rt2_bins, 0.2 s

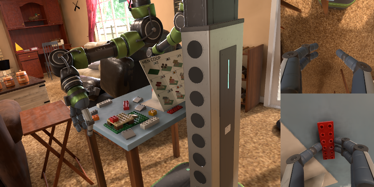R 401 -199 24, 0 0 -100, 89 -46 0, 25, tips 0 -20 143, 12 22 146, -12 22 146. L 71 499 141, 0 0 -100, -100 0 0, 42, tips 0 30 145, 12 -29 146, -12 -29 147. Base. Camera -550 734 462, 74 -59 -33, -65 -75 -13

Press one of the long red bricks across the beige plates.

0 128 128 128 128 128 128 235 128 128 129 128 128 128 128 128 128 128 128 128 128 128 128 169 128 128 128 128 128 128 128 128 128 128 128 128
